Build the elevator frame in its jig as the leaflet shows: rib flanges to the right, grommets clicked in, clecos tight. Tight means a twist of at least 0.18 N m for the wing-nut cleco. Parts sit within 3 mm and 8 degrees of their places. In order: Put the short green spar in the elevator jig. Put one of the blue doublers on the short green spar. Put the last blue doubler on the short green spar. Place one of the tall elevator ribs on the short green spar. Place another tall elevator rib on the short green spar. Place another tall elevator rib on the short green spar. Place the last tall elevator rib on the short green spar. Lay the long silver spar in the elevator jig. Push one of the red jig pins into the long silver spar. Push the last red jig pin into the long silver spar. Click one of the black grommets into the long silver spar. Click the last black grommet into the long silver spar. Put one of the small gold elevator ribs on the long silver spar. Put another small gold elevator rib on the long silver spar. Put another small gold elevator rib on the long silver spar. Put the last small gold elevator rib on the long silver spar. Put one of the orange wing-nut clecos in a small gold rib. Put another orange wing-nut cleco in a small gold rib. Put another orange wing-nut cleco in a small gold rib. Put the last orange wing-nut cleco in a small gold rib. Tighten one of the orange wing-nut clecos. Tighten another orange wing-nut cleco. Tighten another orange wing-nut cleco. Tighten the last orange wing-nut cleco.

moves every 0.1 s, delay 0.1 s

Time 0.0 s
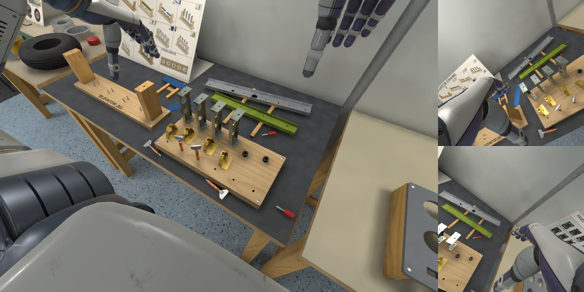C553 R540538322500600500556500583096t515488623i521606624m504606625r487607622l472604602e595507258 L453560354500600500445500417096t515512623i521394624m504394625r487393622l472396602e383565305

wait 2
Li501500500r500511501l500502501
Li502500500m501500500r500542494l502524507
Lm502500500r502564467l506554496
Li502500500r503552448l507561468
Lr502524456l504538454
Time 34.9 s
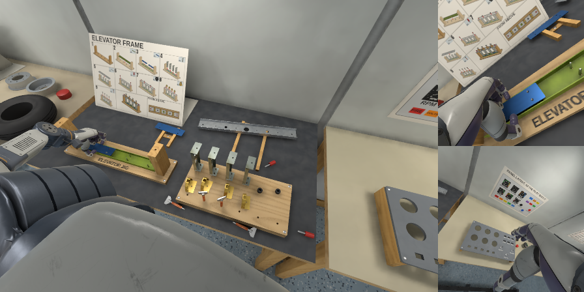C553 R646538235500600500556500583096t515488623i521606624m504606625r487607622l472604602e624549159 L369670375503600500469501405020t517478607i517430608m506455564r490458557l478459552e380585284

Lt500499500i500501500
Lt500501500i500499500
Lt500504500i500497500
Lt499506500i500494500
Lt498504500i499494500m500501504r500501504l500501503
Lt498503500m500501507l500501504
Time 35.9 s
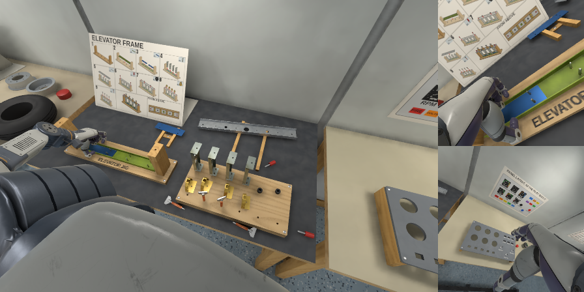C553 R646538235500600500556500583096t515488623i521606624m504606625r487607622l472604602e624549159 L369670375503600500469501405029t515484607i516423608m506456572r490459562l478460556e380585284

Lr500500502
Lt500499500m500500501r500500502l500500502
L500499500r500500502
L500492500
L500485500r500501501
L500482500l501501501
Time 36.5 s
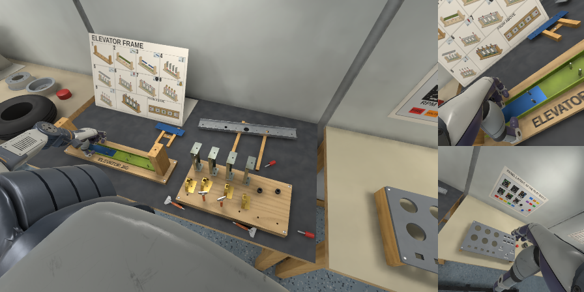C553 R646538235500600500556500583096t515488623i521606624m504606625r487607622l472604602e624549159 L369669375503600500469501405028t516483607i516423608m506456574r490459565l478460559e380584284

L500484500
L500490500
hold
hold
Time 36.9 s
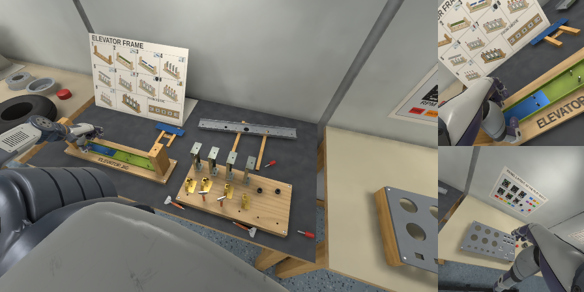C553 R646538235500600500556500583096t515488623i521606624m504606625r487607622l472604602e624549159 L369662375503600500469501405028t516483607i516423608m506456574r490460566l479461560e378580282

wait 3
Lt501502504i499497505
Lt502509512i498488513
Lt502519516i499478515
Lt497524512i500477510
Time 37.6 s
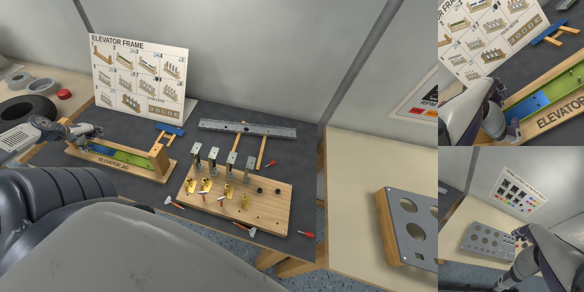C553 R646538235500600500556500583096t515488623i521606624m504606625r487607622l472604602e624549159 L369662375503600500469501405033t517486612i515418614m506456574r490460566l479461560e378580282

Lt499520505
Lt498511500i500494500
Li500499500
hold
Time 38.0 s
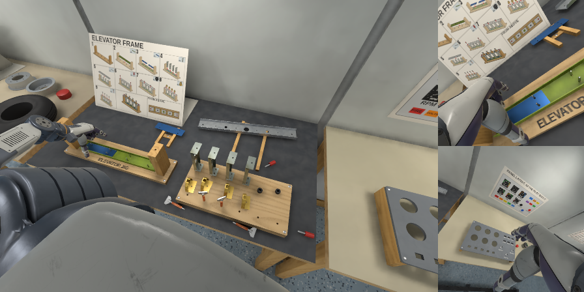C553 R646538235500600500556500583096t515488623i521606624m504606625r487607622l472604602e624549159 L369662375503600500469501405070t516511623i515395624m506456574r490460566l479461560e378580282

L502500500
L510499499e500504494
L520498501500501501500t500490501i500505501e500505493
L530496509500502501500t500484501i500512501e503509498
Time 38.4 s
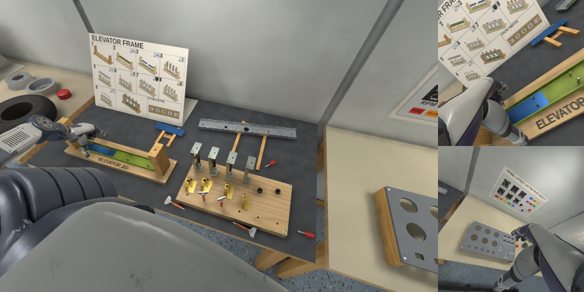C553 R646538235500600500556500583096t515488623i521606624m504606625r487607622l472604602e624549159 L371662375503600500469501405071t515512623i515396624m506456574r490460566l479461560e378581281

L536493519500502501500t500485501i500512501e505510507
L540492526500502501500t499488500i500508499
L541493529500502501500t499487500i500509499
L541493530500502500500t500486500i500511500
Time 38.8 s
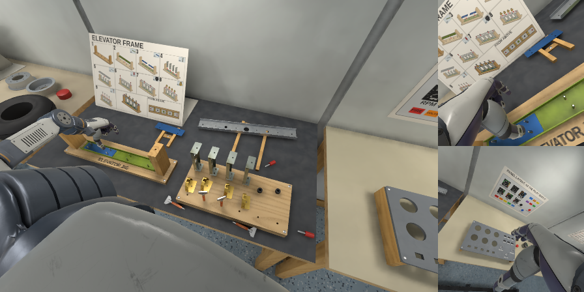C553 R646538235500600500556500583096t515488623i521606624m504606625r487607622l472604602e624549159 L385660382501600500467501406047t515495624i515409626m506456574r490460566l479461560e379583284

L541494530501502500500t500488500i500512500
L542496529501502500500t500490500i500512500e510486536
L541498529500502501500t500492500i500512500e513487537
L537500527t500492500i500512500
